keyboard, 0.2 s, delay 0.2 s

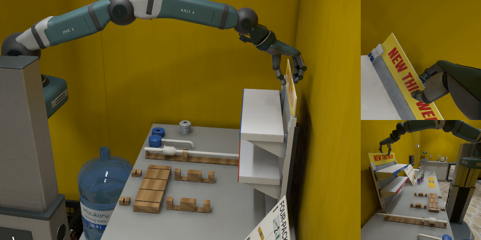R 336 501 1281, 19 97 -14, 97 -17 16, 19, tips 15 29 125, 21 64 125, 4 64 125. Base. Camera 965, 0 45 89, 100 0 0

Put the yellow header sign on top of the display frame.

> a35 r13 w5 l3
